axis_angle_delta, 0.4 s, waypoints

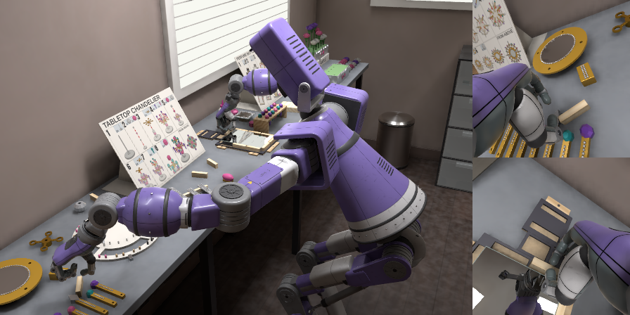R 611 -343 20, -34 6 -94, 94 -6 -34, 2, tips 18 34 106, 19 57 108, 7 44 65, -10 43 57. L 497 704 58, 0 0 -100, -80 -60 0, 11, tips 17 -29 106, 18 -65 108, 7 -44 74, -10 -40 66. Base. Camera -281 1309 827, 41 -79 -45, -89 -45 -3

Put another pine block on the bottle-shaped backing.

right position: -0.2 -0.1 -0.2; rotation: 0.06 -1.00 -0.05 8.5; gripper: 0.0; thumb: 0.0 0.4 -0.2; index: 0.1 -0.4 -0.2; middle: 0.0 0.0 0.0; ring: 0.0 0.0 0.0
left position: 0.0 0.1 0.1; rotation: 0.07 -0.05 -1.00 0.4; gripper: 1.1; thumb: 0.0 0.0 0.0; middle: 0.0 0.0 -0.1; ring: 0.0 0.0 0.0
base: -0.1 0.0 0.0
